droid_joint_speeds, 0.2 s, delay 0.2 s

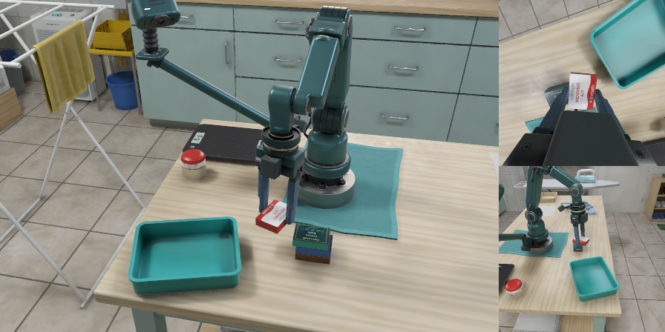R joints 8 8 113 -1 54 14, 239 -76 113, 6 -2 -100, -37 -93 -1, 49. Camera 960 32 700, -81 -18 -55, -21 98 -1

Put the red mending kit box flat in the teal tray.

[0.53, 0.57, -0.87, -0.01, 0.33, 0.21, 0.43]
